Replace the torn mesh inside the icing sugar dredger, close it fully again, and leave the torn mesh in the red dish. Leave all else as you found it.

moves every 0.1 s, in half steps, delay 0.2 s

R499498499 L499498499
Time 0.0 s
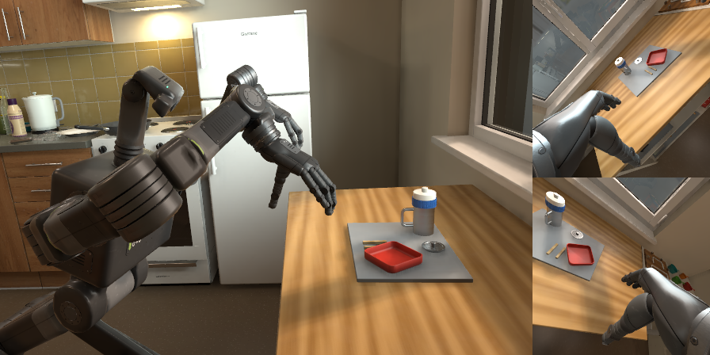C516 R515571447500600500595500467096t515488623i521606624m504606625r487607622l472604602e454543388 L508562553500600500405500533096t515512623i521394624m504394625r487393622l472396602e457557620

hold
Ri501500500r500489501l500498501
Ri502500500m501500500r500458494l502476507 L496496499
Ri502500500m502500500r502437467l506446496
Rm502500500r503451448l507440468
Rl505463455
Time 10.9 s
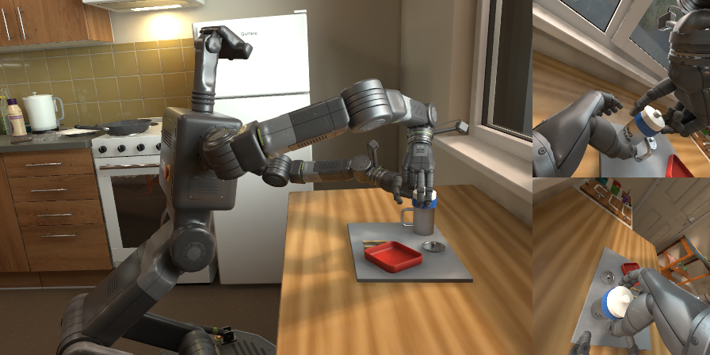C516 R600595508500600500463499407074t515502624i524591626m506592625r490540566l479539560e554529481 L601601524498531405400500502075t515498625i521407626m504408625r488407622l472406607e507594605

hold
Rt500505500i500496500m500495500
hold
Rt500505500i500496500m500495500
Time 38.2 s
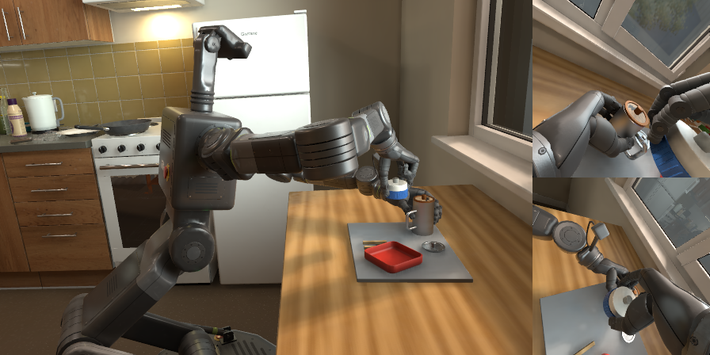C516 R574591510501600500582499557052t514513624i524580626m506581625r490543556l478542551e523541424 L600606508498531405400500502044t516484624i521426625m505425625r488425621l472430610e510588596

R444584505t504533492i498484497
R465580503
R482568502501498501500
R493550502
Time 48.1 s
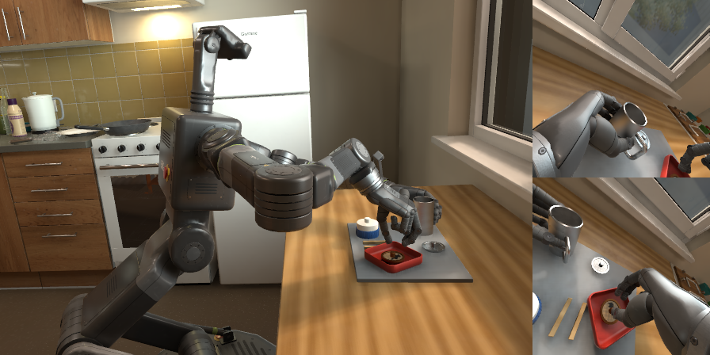C516 R576603475500600500597500475020t515529625i523565626m507565625r490541562l478539557e507554415 L600606508498531405400500502044t516484624i521426625m504425625r487425621l472430610e510588596

R576500533500466500500r500500502
R565510528500470497500
R550518522500474497500e532486516
R532524513501480499500e520490511
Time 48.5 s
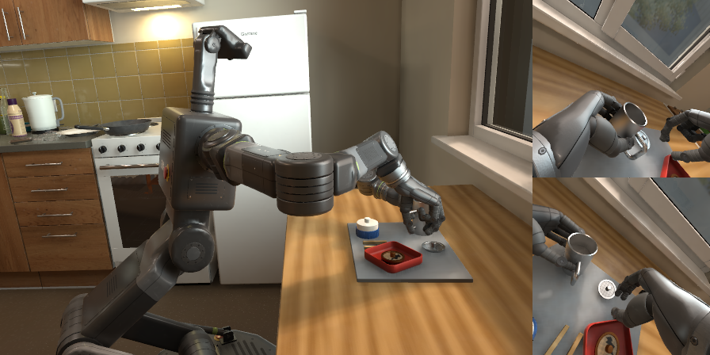C516 R592603481499600500600501500020t515529625i523565626m507565625r490540566l479539559e517550420 L601606508498531405400500502044t516484624i521426625m504425625r488425621l472430610e510588596

R516522507501488499500
R503514503500494500500
hold
hold
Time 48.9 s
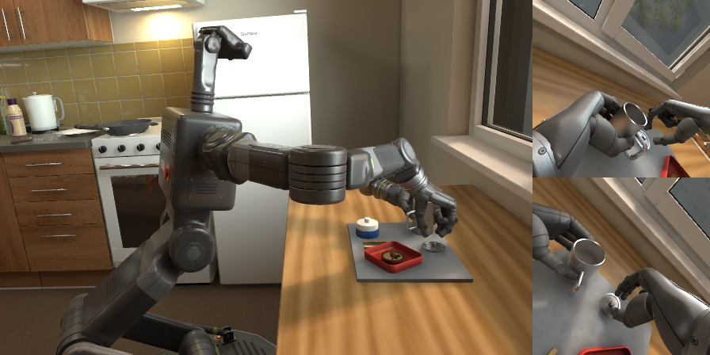C516 R596608483500600500600500510020t515529625i523565626m507565625r490540566l479539559e520548421 L601606508498531405400500502044t516484624i522426625m504425625r488425621l472430610e511588596

R497508500
R497518500
R497522500
R499518501
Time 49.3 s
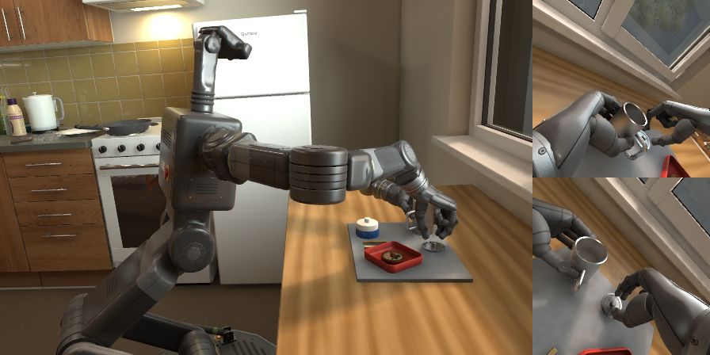C516 R596610483499600500599501510020t515529625i523565626m507565625r490540566l479539559e520549421 L600606508498531405400500502044t516484624i522426625m504425625r488425621l472430610e511588596

R499510501
hold
hold
R497500500t500504500i500497500m500497500
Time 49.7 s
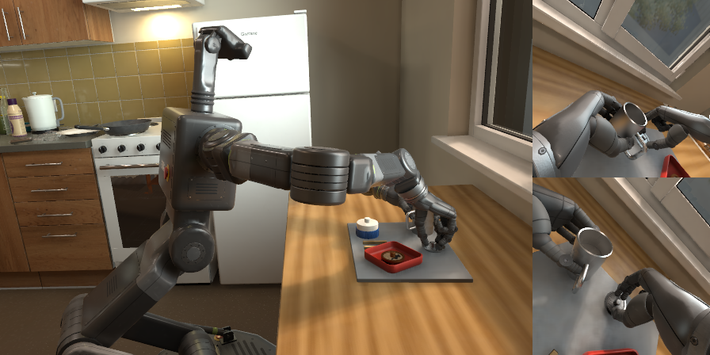C516 R596613483500600500599500510020t515529625i523565626m507565625r490540566l479539559e521549422 L601606508498531405400500502044t516484624i522426625m504425625r488425621l472430610e511588596

Rt500506500i500494500m500495500
R499502501t500506500m500495500
Rt500506500i500494500m500495500
Rt500506500i500494500m500495500
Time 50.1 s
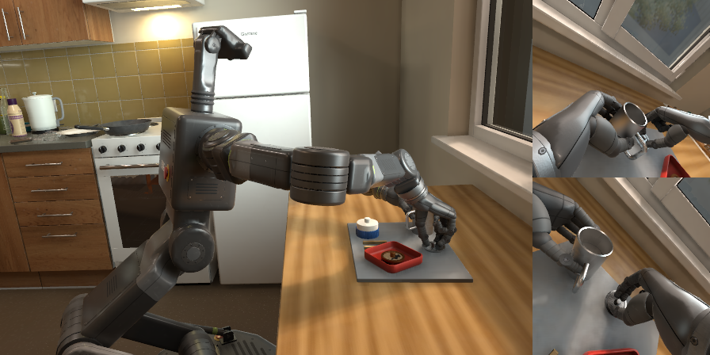C516 R596614483499600500599501510009t515535625i524559626m507560625r490540566l479539559e521549422 L601606508498531405400500502044t516484624i522426625m504425625r488425621l472430610e511588596

Rt500506500i500494500m500494500
Rt500503499i500498499m500498499
R497500500t500508497i499497498m499497498r500500499
Rt501513495i499496498m499496497r500500497l500500497
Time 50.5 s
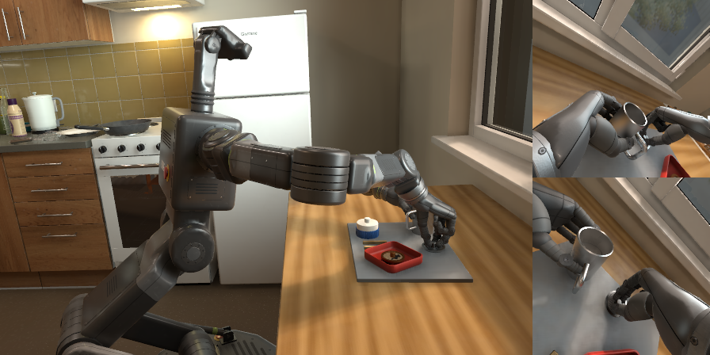C516 R596613483500600500599500510005t515537625i524555626m507557626r490540566l479539559e521549422 L600606508498531405400500502044t516484624i522426625m504425625r488425621l472430610e511588596

R497496500t501513495i499495498m499494497
R499480501i499494498m500493497r500500497l501500497
R500458503r500500497l501501498
R500432511l501501498
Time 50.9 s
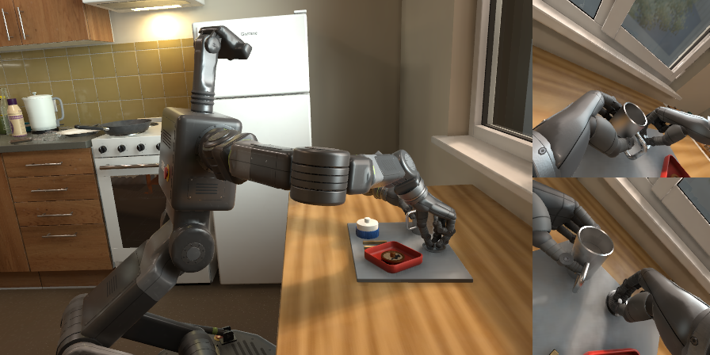C516 R596612483499600500599501510002t516539624i524555625m506558625r490540563l479539556e521549422 L601606508498531405400500502044t516484624i522426625m504425625r488425621l472430610e511588596

R501414520r500500497l500500498
R503406538l500500498
R506408555r500501497l500500498e532462530
R508422573e547450544
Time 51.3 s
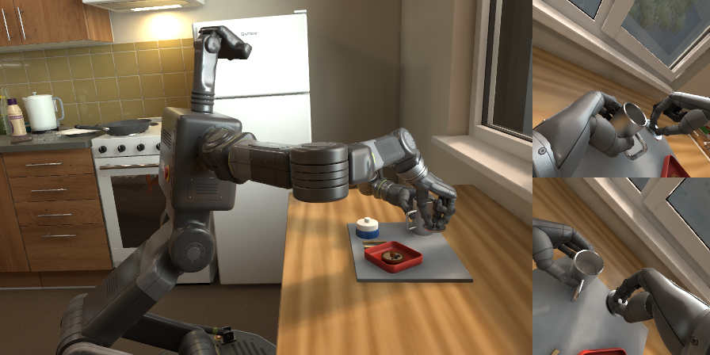C516 R597597487500600500599500510002t516539624i524554625m506557625r490540559l479540554e522546423 L600606508498531405400500502044t516484624i522426625m504425625r488425621l472430610e511588596

R507442583r500501498l500501498
R507474578
R506496563
R503518541r500501499l500501500
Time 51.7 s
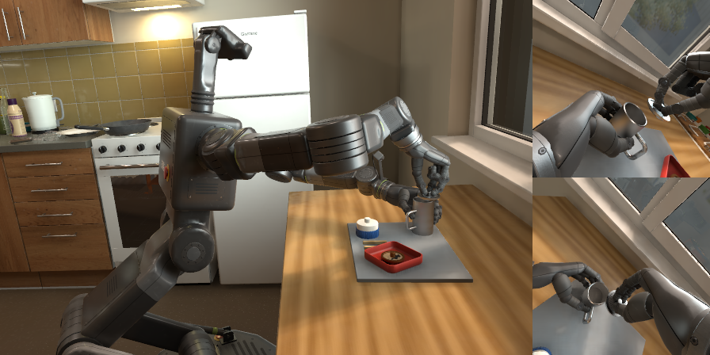C516 R599585504499600500599501510002t516539624i524554625m506557625r490541557l478541551e532537433 L600606508498530405400500502044t516484624i522426625m504425625r488425621l472430610e510588596

R501524520
R499516507
hold
hold
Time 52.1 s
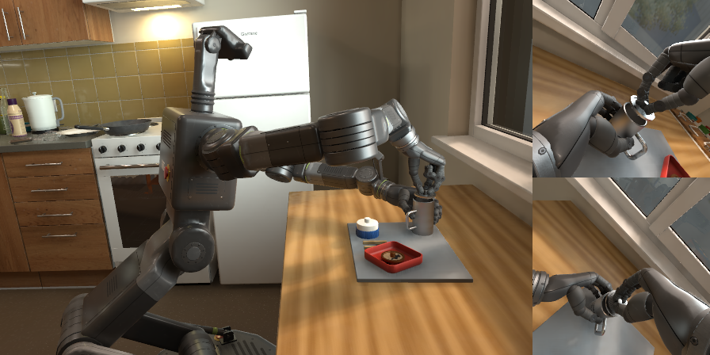C516 R600589508499600500599501510002t516539624i524554625m506557625r490542556l478542551e536536437 L601606508498531405400500502044t516484624i522426625m504425625r488425621l472430610e511588596

hold
R496504502
R494510503
R494512503
R497510503
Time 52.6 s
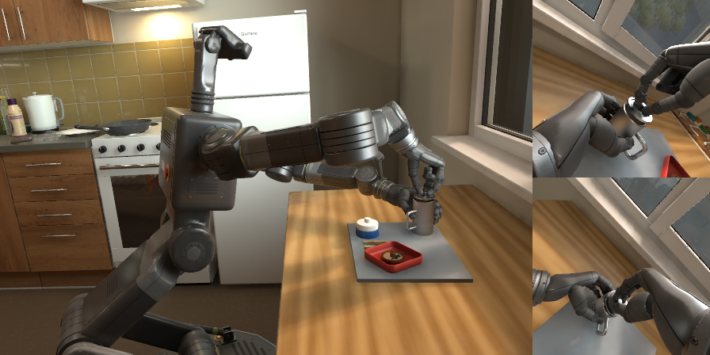C516 R599590508499600500599501510002t516539624i524554625m506557625r490542556l478542551e536537437 L601606508498531405400500502044t516484624i522426625m504425625r488425621l472430610e510588596

R499506501
hold
hold
Rt500506498i499498499m500496498
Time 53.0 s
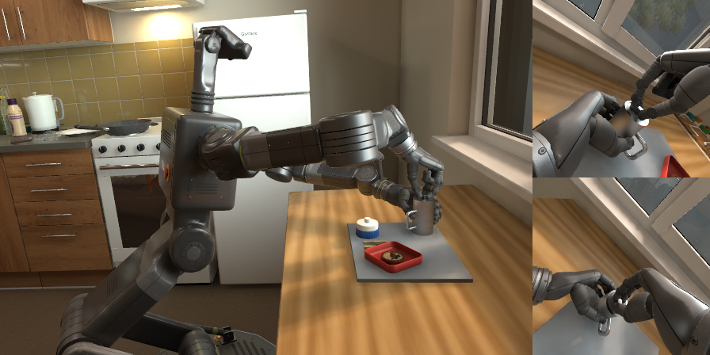C516 R599592509500600500599500510002t516539624i524554625m506557625r490542556l478542551e536537437 L600606508498531405400500502044t516484624i522426625m504425625r488425621l472430610e510588596

R497498500t500499500i500499500m500499500
R497496500i500501500m500501500
Rt500499500i500502500m500502500
R499494501t500498500i500503500m500503500
R499488501t500497500i500503500m500503500
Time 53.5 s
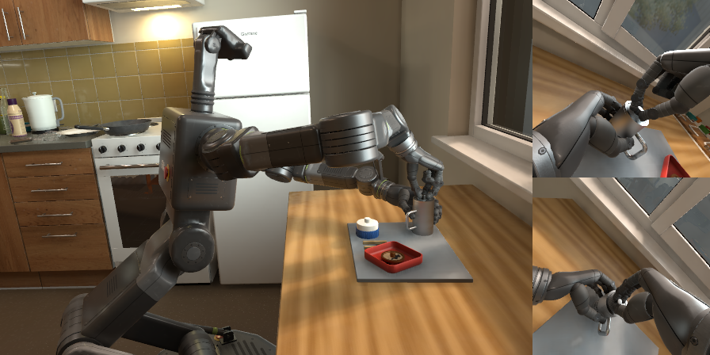C516 R599592509499600500599501510005t516537624i524556625m506559626r490542556l478542551e536537437 L601606508498531405400500502044t516484624i522426625m504425625r488425621l472430610e510588596

R496478502500496500500t500492500i500510500m500508500r500499504l501498502
R493472502500494500500t500487500i500514500m500512500l500499503
R484472502500492497500t499483500i500517500m500516500r500497504l500498506
R472478504501488499500t499482500i499517500m500516500r500499505
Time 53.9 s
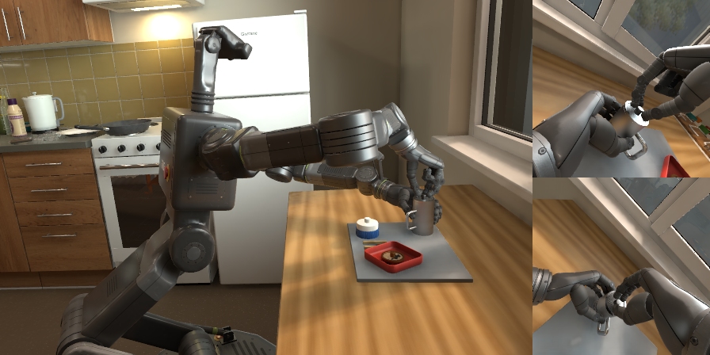C516 R599589509499600500599501512018t516531624i524563625m506565626r490541558l478541552e535537436 L601606508498531405400500502044t516484624i522426625m504425625r488425621l472430610e510588596

R455486504500484500500t500482500i499517500m500517500l500500503
R442494503500480500500t500486500i500513500m500512500r500501503l501500502
R429506505500478500500r500500502e469512468
R421516505500474500500i500503500e466518466
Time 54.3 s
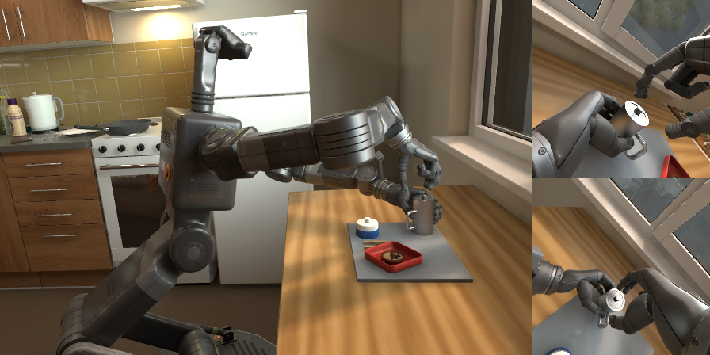C516 R591586509500600500597500523066t515507625i524587626m506588626r490540564l478540558e532538432 L601606508498531405400500502044t516484624i522426625m504425625r488425621l472430610e510588596

R418524506499472501500l500500501e468522470
R421530505499472501500e468524470
R427538505500474500500
R438542505500476500500
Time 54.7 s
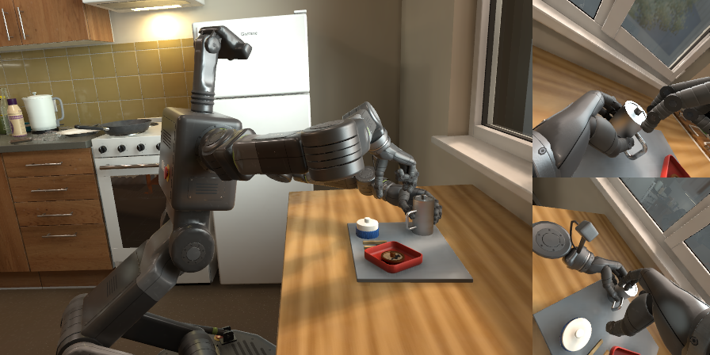C516 R574591510500600500591500541072t515503625i524590626m506590626r490540565l479539559e525542425 L600606508498531405400500502044t516484624i522426625m504425625r488425621l472430610e511588596

R453544503501478501500
R468540502501482501500
R482532502499486501500
R490524502499490501500
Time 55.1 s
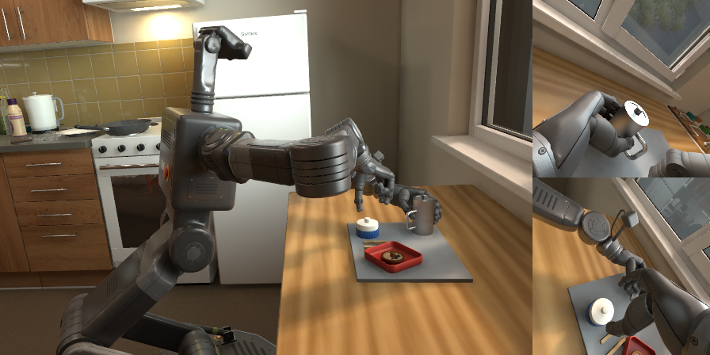C516 R565599511500600500584500554072t515503625i524590626m506590626r490540565l479539559e520547422 L600606508498531405400500502044t516484624i522426625m504425625r488425621l472430610e511588596

R496512502
hold
hold
hold
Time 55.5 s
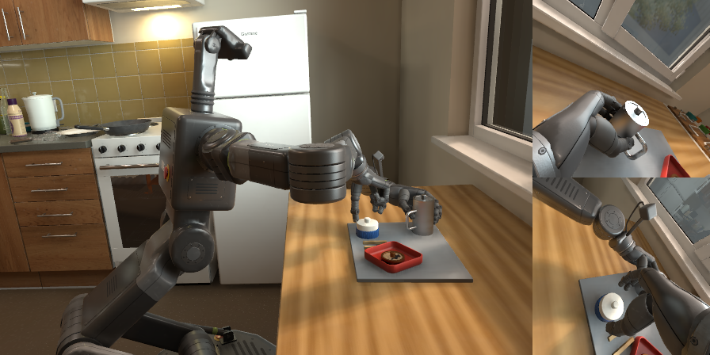C516 R563603511500600500581500559072t515503625i524590626m506590626r490540565l479539559e520548421 L600606508498531405400500502044t516484624i522426625m504425625r488425621l472430610e511588596

R499512499
R497526497
R497538497
R497540500
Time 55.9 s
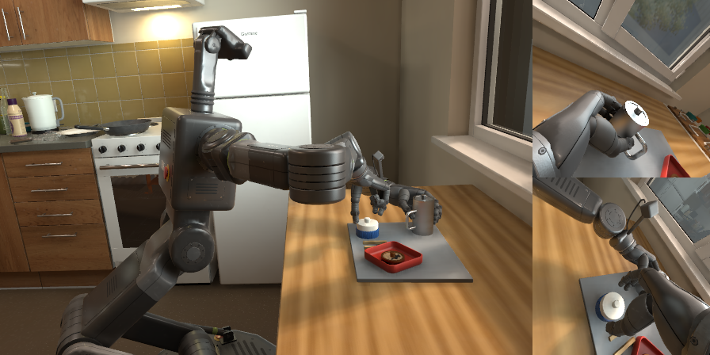C516 R563606510499600500581500559072t515503625i524590626m506590626r490540565l479539559e520549421 L600606508498531405400500502044t516484624i522426625m504425625r488425621l472430610e511588596

R497536500
R499526501
R499512501
hold
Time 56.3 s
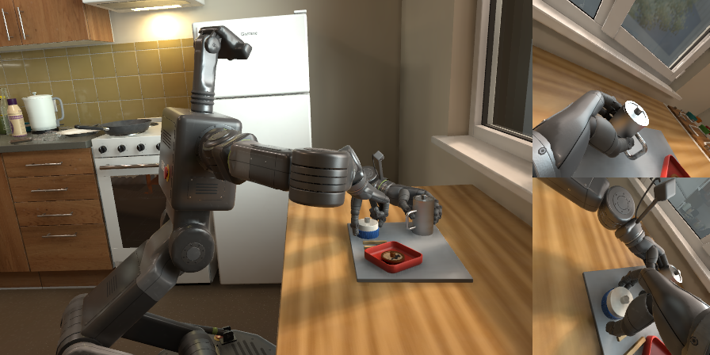C516 R563613510499600500581500559072t515503625i524590626m506590626r490540565l479539559e520550422 L600606508498531405400500502044t516484624i522426625m504425625r488425621l472430610e511588596

hold
Rt500502500i500498500m500497500
Rt500504500i500496500m500495500
Ri500496500
Rt500504500i500496500m500495500
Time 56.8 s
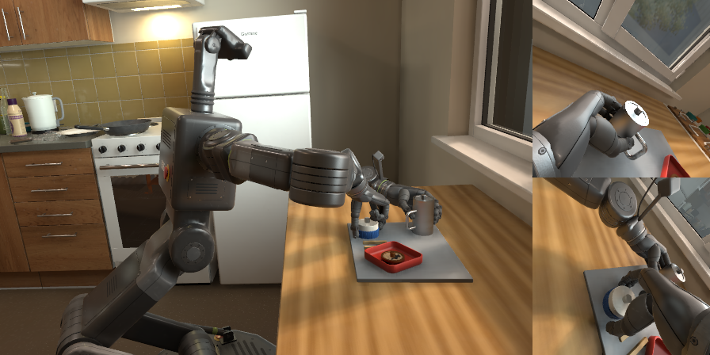C516 R563614510499600500581500559066t515506625i524587626m506587626r490540565l479539559e521550422 L600606508498531405400500502044t516484624i522426625m504425625r488425621l472430610e511588596

Rt500504500i500496500m500495500
Rt500504500i500495500m500495500
Rt500504500i500495500m500495500
Rt500499500i500495500m500499500
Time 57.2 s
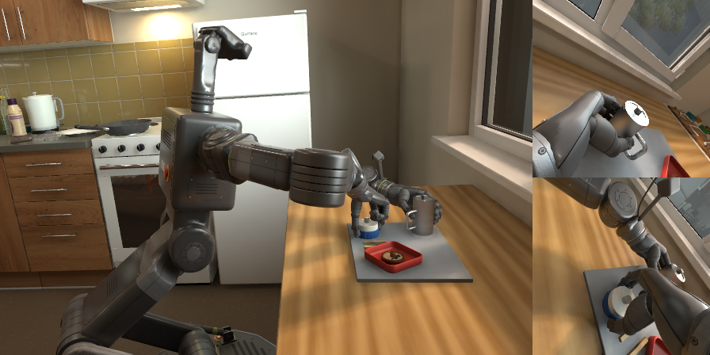C516 R563614510500600500581500558057t515510625i524582626m506581626r490540565l479539559e521550422 L600606508498531405400500502044t516484624i522426625m504425625r488425621l472430610e511588596

Ri500495500
Rt500507500i500498500m500496499
Rt501521498i499493499m500490498r500501498l500500498
Rt502532494i499488498m500486496r500500497
R499496501t503533493i499485497m500484495l501500497
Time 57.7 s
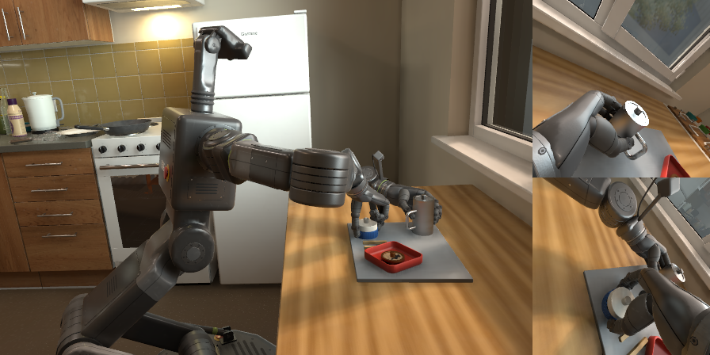C516 R563614510500600500581500558055t515510625i524579626m506580626r490540565l479539559e521550422 L600606508498531405400500502044t516484624i522426625m504425625r488425621l472430610e511588596

R499482501t503533493i498483497m499482495r500500497
R500462500r500500497l501501498
R506440500r500500497l500500498
R517426499500502500500r500500497l500500498
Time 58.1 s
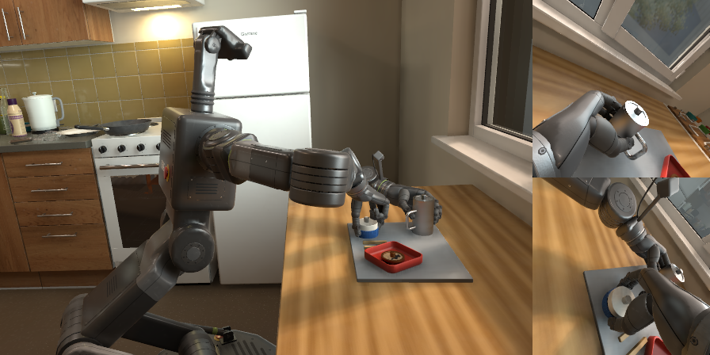C516 R563612510500600500581500559052t515512625i524579625m506579625r491540562l479539556e520550421 L600606508498531405400500502044t516484624i522426625m504425625r488425621l472430610e511588596

R537418499500504500500
R554416498t502533492r499501498l500501498e516472512
R572424499499502499500e522468520
R582436497499504499500e526466525
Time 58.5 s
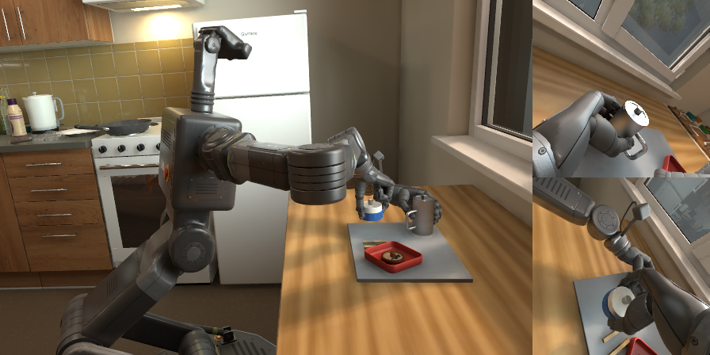C516 R570595510500600500582500557052t515512625i523579625m505579625r490540558l479540553e521546422 L601606508498531405400500502044t516484624i522426625m504425625r488425621l472430610e510588596

R590454497r500501499l500501498
R590466497500502500500
R582482497501502499500
R568494498t501533493r500501499
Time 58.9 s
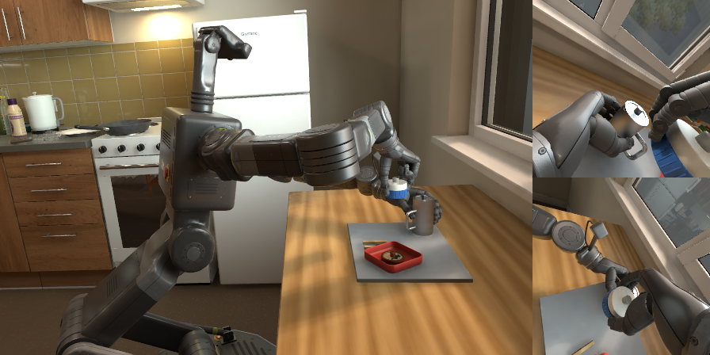C516 R586585509500600500583501556052t515512624i523579625m505579625r490541557l478541552e528540428 L601606508498530405400500502044t516484624i522426625m504425625r488425621l472430610e511588596

R545506498499502499500
R523514499499502499500
R508510500
hold
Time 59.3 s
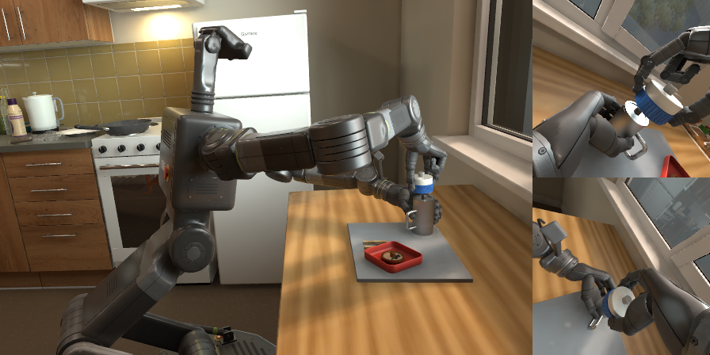C516 R600586508500600500584501555052t515512624i523579625m505579625r490542556l478542551e532539432 L601606508498531405400500502044t516484624i522426625m504425625r488425621l472430610e511588596

hold
hold
R497508503
R499520504
R497526503
